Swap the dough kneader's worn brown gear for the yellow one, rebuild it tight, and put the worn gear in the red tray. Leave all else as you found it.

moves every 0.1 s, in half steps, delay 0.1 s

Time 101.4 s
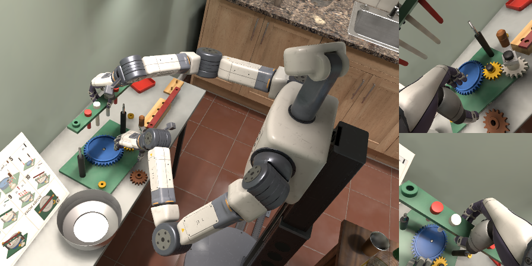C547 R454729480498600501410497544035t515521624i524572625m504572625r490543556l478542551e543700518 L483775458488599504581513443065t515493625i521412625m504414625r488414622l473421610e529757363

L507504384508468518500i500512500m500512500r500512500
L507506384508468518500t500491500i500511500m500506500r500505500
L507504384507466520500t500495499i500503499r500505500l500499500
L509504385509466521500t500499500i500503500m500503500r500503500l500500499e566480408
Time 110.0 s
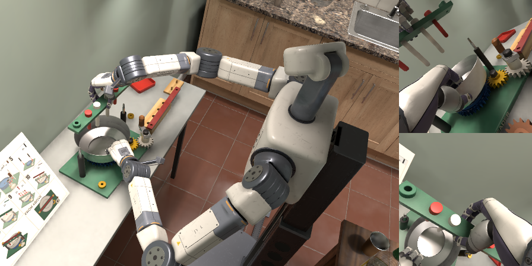C547 R454729480498600502410497544035t516521625i524571625m507571625r490543556l478542551e543700518 L472780464477589541543547422000t516458623i520444625m503449625r487451621l472447609e519741347

Lt497461475r501503499
hold
L500500500
hold
Lt498462476i499526486m502513493
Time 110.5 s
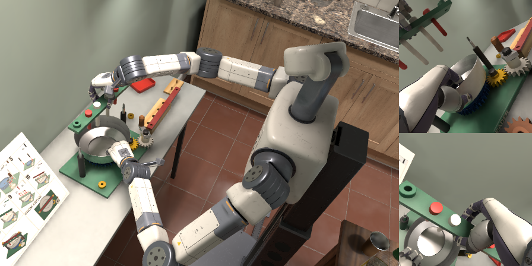C547 R454729480498600502410497544035t516521625i524571625m507571625r490543556l478542551e543700518 L472781464477588541542547423000t516458623i520444625m503449625r488451622l472447609e519742347

L502502501500500500500t496480491i500513495m501506497r500502499l500501500
Lt500501500i500499500m499500500r500499500l500499500
Lt500502500i500498500m496498499r500497500l499498500
L501500498t499504500i499496500m499496500r500495500l499496500
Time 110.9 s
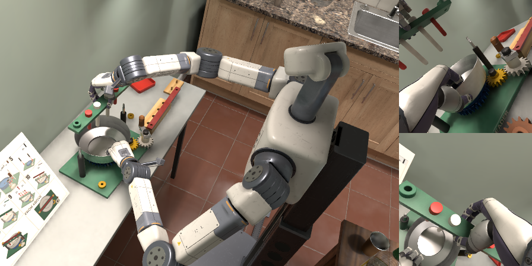C547 R454729480498600502410497544035t516521625i524571625m507571625r490543556l478542551e543700518 L472782464477588541542547422000t517460624i521442626m503447625r487450622l472446609e519742347

Lt499507500i500494499m499491499r500488500l499492500
Lt498508500m501492500r500490500l501492500
Lt499505501i501498500r500493500l500494500
Lt499503501m501497501r500496500l500495500
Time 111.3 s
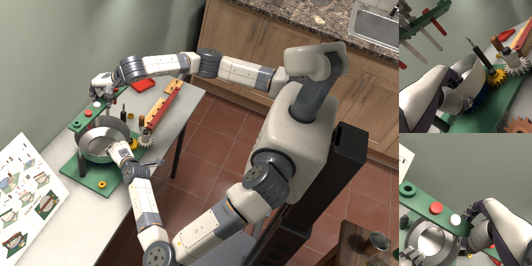C547 R454729480498600502410497544035t516521625i524571625m507571625r490543556l478542551e543700518 L472782464477588541542547423015t515468624i521436625m503439625r487439622l472437609e519742347

L503488499t500513501i500489501m501487501r500488500l499486500
L504470495i500489500r500488500l500488500
R502510501 L505454493r500490500l501491500
R502534501 L508448492
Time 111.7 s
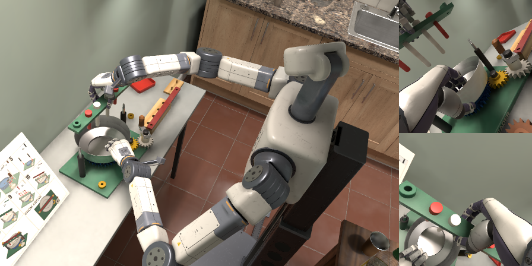C547 R454731480498600502410497544035t516521625i524571625m507571625r490543556l478542551e543700518 L473775463477588541542547423038t515480625i521426625m504426626r487426622l473424609e518740346

R502560501499500497500 L512438487
R500576500 L518426482
R500578500 L524430473
R502572501498500499500 L530448469
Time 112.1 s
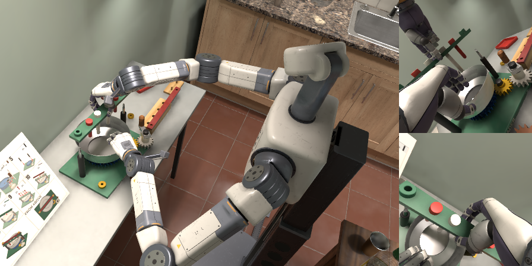C547 R454745480499600501410499544035t516521625i524571625m507571625r490543556l478542551e544708517 L476763460477588541542547423039t515480625i521426625m504426626r487425622l473423609e517735341

R502554501 L523470475
R502536501
R500518500e502504501
R500506500e501498503
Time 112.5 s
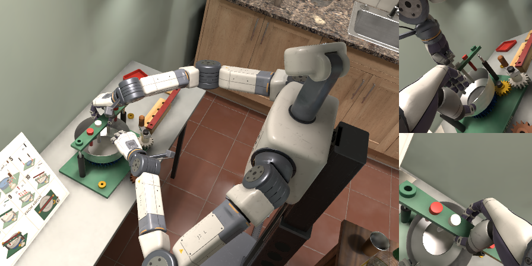C547 R454754480500600500410500544035t516521625i524571625m507571625r490543556l478542551e546713517 L479760456477588541542547423040t515480625i521426625m504426626r487425622l473423609e518732337

Re499496502
hold
L503498499
hold
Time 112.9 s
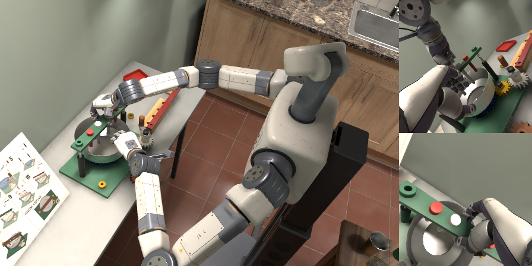C547 R454754480499600500410499544035t516521625i524571625m507571625r490543556l478542551e546713517 L479760457477588541542547423040t515480625i521426625m504426626r487425622l473423609e518733337

hold
R500498500
R500502500
R500506500498498499500
R500508500
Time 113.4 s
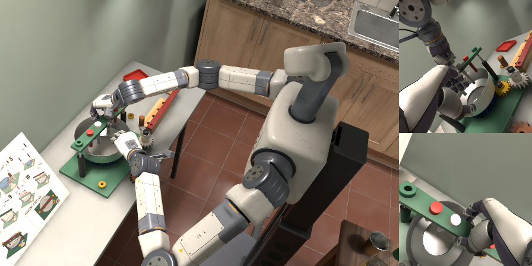C547 R454755480500600500410500544035t516521625i524571625m507571625r490543556l478542551e546713517 L479760456477588541542547423040t515480625i521426625m504426626r487425622l473423609e518733337

R500508500500500500500
R500510500
R501506498
hold
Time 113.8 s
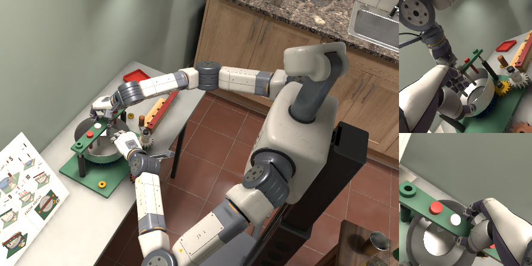C547 R454758481500600500410500544035t516521625i524571625m507571625r490543556l478542551e546714517 L479760457477588541542547423040t515480625i521426625m504426626r487425622l473423609e518733337

hold
hold
R502498501
R502502501
R502506501
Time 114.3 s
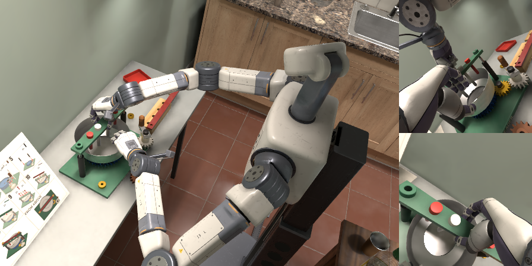C547 R454758481500600500410500544035t516521625i524571625m507571625r490543556l478542551e546715517 L479760457477588541542547423040t515480625i521426625m504426626r487425622l473423609e518733337

R501508498
R501508498
R501508498
R500508500
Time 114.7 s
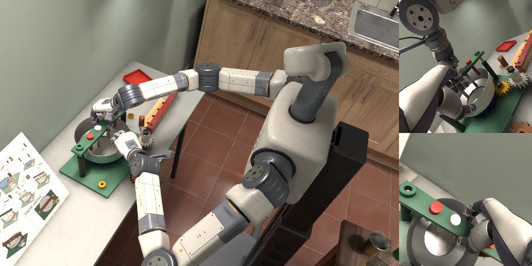C547 R454760480500600500410500544035t516521625i524571625m507571625r490543556l478542551e546716516 L479760457477588541542547423040t515480625i521426625m504426626r487425622l473423609e518733337

R500508500
R502508501
R502508501
R502508501
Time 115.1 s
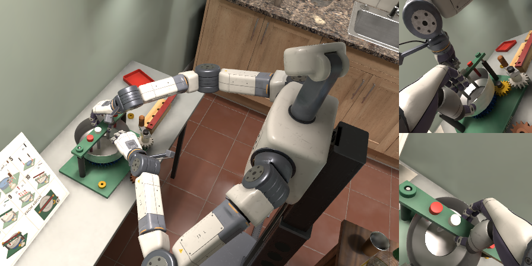C547 R454763480500600500410500544035t516521625i524571625m507571625r490543556l478542551e547717516 L479760457477588541542547423040t515480625i521426625m504426626r487425622l473423609e518733337

R501508498
R501508498
R501508498t504544481m498480492
R500508500
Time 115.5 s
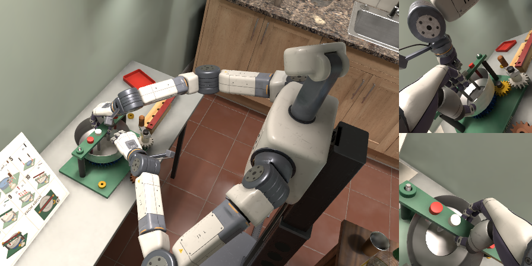C547 R454765480500600500410500544035t516521625i524571625m507571625r490543556l478542551e547718516 L479760457477588541542547423040t515480625i521426625m504426626r487425622l473423609e518733337

R500508500
R502508501
R502508501
R502508501
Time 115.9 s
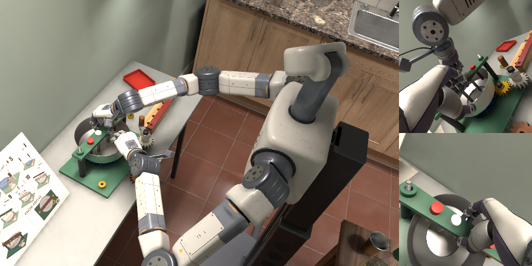C547 R454768480500600500410500544035t515521625i524571625m505572625r490543556l478542551e547719515 L479760456477588541542547423040t515480625i521426625m504426626r487425622l473423609e518733337

R500506500
R502504501
hold
hold
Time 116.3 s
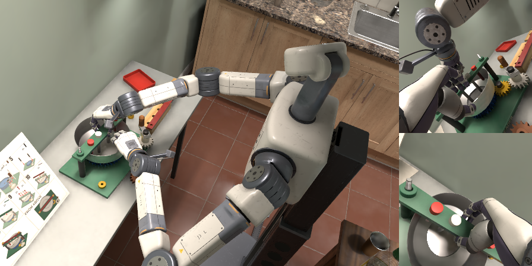C547 R454769480499600500410500544035t515521624i524572625m505572625r490543556l478542551e547720515 L479760456477588541542547423040t515480625i521426625m504426626r487425622l473423609e518733337

R500498500
hold
hold
R500498500
R500496500
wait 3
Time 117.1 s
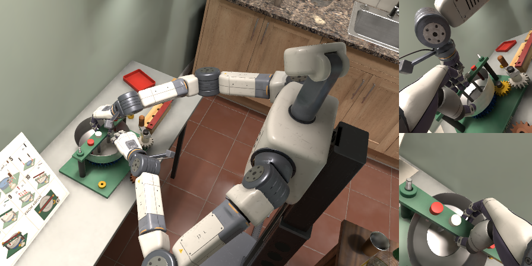C547 R454768480500600500410500544035t515521624i524571625m505572625r490543556l478542551e547720515 L479760457477588541542547423040t515480625i521426625m504426626r487425622l473423609e518733337

hold
R500500500t502526493i499487497m501488496 L495496485494498498500t500509500i500491500m500491500r500491500l500490500
R500496500t500502500i500499500m500499500 L488494467492496494500t500510500i500490500m500490500r500490500l500492500
R502480501t500498500i500502500m500502500 L480490449489494491500
R504460502t500497500i500504500m499504500 L476490438485494489500l500497500
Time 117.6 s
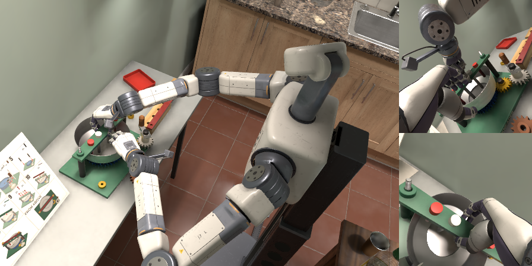C547 R454767480500600500410500544039t515519625i524573625m505573625r490543556l478542551e547719515 L477759451479591536546541421057t515489625i521417625m504417626r487416622l473416609e518728334

R513444516t500491499i500509500m500509500r500499502l500499501 L475486435483492489500
R522442531t500483499i500518500m500518500r500498504l500499503 L476488438483492489500
R527454544t500486500i500513500m501513500r500499503l501498506 L481490451484494491500
R524472540t500493500r500499506l501499504 L485492463488496493500
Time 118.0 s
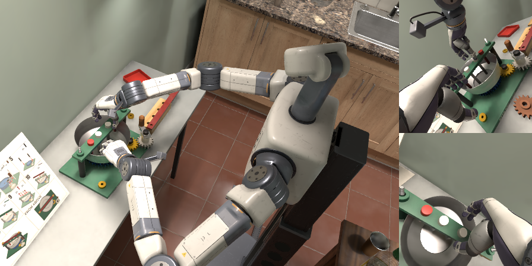C547 R458756486499600500410499544069t515505624i524589626m505588625r490541559l478541554e549716522 L472757438484596524552529420059t515490625i521416625m504416626r487415622l473413609e517719328

R516488524 L491496479
Rt500501500r500500504l500500502
R501500498r500500502
Rr500500502
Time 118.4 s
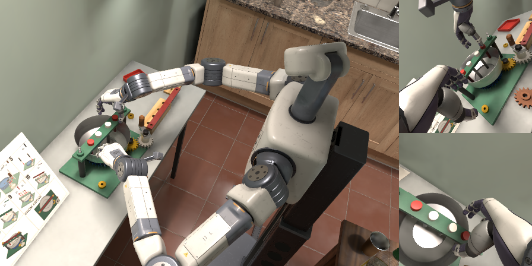C547 R460755489500600500410500544070t515504624i524589625m506589625r490541564l478540557e551716525 L471756435486597522554526420059t515490625i521416625m504416626r487415622l473413609e518717327

Rl500500502
R499500502r500500502
hold
R497502501l501499501 L499502502
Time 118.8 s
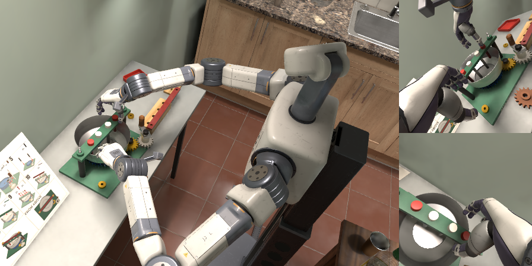C547 R460755489500600500410500544070t515504624i524589625m506589625r490541566l478540559e551716525 L471756435486597522554526420059t515490625i521416625m504416626r487415622l473413609e517717327

R497502501
hold
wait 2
Lt500501499i500499500m500501499
Lt500506500i499493501m500512496r500506499l500501500
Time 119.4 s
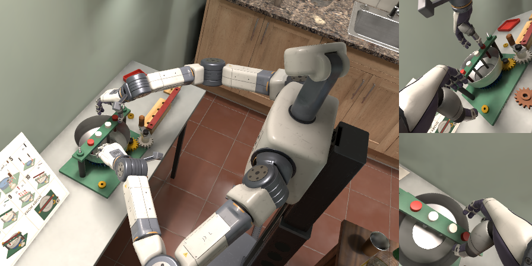C547 R459755489500600500410500544070t515504624i524589625m506589625r490541566l479539560e551716525 L471756435486597522554526420059t515490625i521416625m504416626r487415622l473413609e517717327

Lt500513500i497486500m501530480r501527489l502519499
Lt500518499i495482498m502536463r502543465l506542485
Lt500516498i495486497m502526459r502535450l506545462
Li497492498m501511474r502516459l503526454
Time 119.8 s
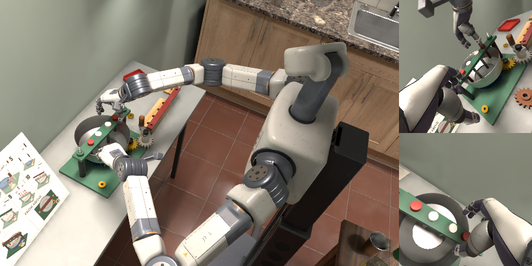C547 R459755489500600500410500544070t515504624i524589625m506589625r490541566l479539560e551716525 L471756435486597522554526420065t515506624i517399625m505451596r489453598l477446602e517717327

Lr501502480
Lm500501494l500499488
Lm500500495r500500498l501500498
Ll500500498
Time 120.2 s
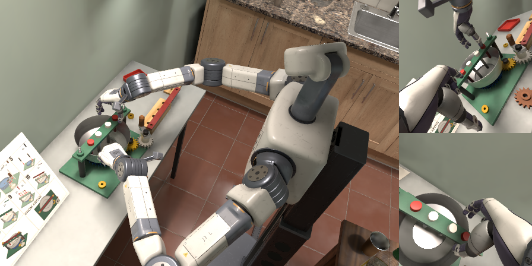C547 R459755489500600500410500544070t515504624i524589625m506589625r490541566l479539560e551716525 L471756435486597522554526420072t515512623i515394623m506457577r490460567l479462562e517717327

hold
Rt500499500i499502500m500496499
Rt500494500i497507500m499481492 Ll500499499
Rt500488500i494513500m499461473
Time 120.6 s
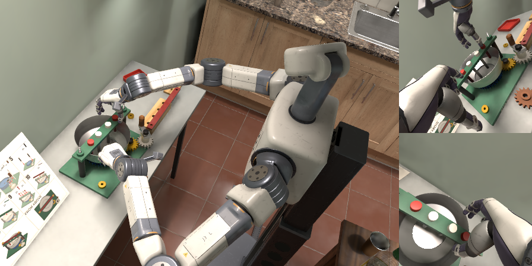C547 R459755489500600500410500544070t515502624i523592626m506582623r490541566l479539560e551716525 L471756435486597522554526420072t515512623i515394623m506457574r490460566l478461560e517717327

Rt500486499i493513498m500461459
Rt500490498m501477463
Rm501493481
Rm501498493
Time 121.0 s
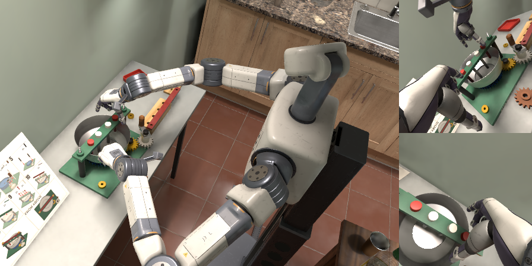C547 R459755489500600500410500544071t515489623i516605624m506544580r490541566l479539560e551716525 L471756435486597522554526420072t515512623i515394623m506457574r490460566l478461560e517717327

Rt500499500i499501500m500499494
hold
hold
hold
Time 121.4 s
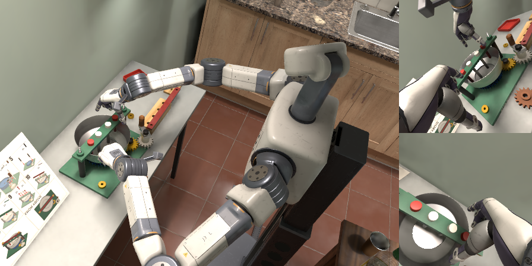C547 R459755489500600500410500544072t515488623i515606624m506543574r490541566l479539560e551716525 L471756435486597522554526420072t515512623i515394623m506457574r490460566l478461560e517717327

hold
R525492508500498500500t500505501i500495501 Lt500491502i500508502
R553486519t500512502i500488502e530498549 Lt500483502i500518502
R580494533t500513501i500487501 Li500517501
R593510543500498500500t500513500i500487500 Lt500489500i500512500
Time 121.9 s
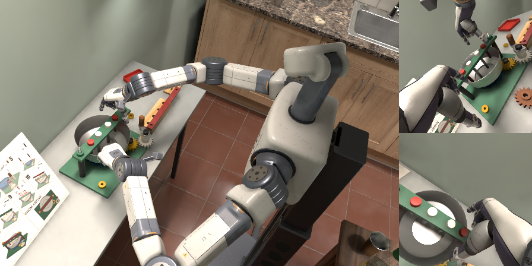C547 R466753491499600500410499543059t515496625i515597625m506543574r490541566l479539560e556716533 L471757435486597522554526420053t515500625i515407626m506457574r490460566l478461560e517718327

R601524550500498500500t500510500i500488500 Lt500491499i500511500
R596528557502498501500t500512500i500487500 Lt500490499i500511500
R590534561t500513500i500488500e590512570 Lt500489500i500505500
R584538565500498500500t501511499i501490499m500500499r500500499l500500499e591506561 Lt500496500i500504500
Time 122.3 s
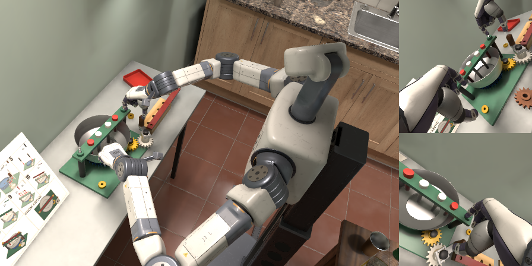C547 R485758502498600501409498542036t515510625i515581625m506543574r490541566l479539560e573720548 L471756435486597522554526420034t515488624i515422625m506457574r490460566l478461560e517717327

R579542571t500501500i500497500m500501500l501500500e597504557 Lt500497500
R573544575500498500500t500502500e600502552 Lt500502500i500501500
R563546582t500511498i501487498m500500499r500500499l500500499e596496544 Lt501490499i501511499m500500499r500499499l501500499
R556550586502498501500t500502500i499500500m500500501r500500501l500500501e593492536 Lt500498500i500501500m500499500r500499500l501500500
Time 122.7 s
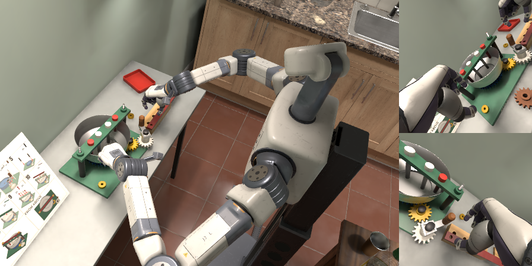C547 R501766516498600501409497541028t515517624i515575625m506544574r490541566l479539559e593721559 L471756435486597522554526420029t515485624i515424625m506457574r490460566l478461560e517717327

R546550588i500503500m500500501e587490529 L500500500t501489498i501510498m500500499r500500499l500500499
R539552590500496500500i499507501m500500501r500500501l500500501e577488523 Lt499503500i499495500m500500501r500500501l500500501
R526554595e564488518
R516554593501498503500e547490511
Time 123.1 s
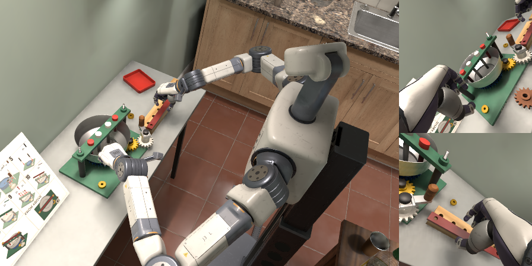C547 R510777535497600502408497539026t515519624i515575625m506544574r490540567l479539560e609718564 L471756435486597522554526420021t516478624i516428625m506457574r490460566l479461560e517717327

R506552580
R500542558 Lr500500499
R498526532
hold
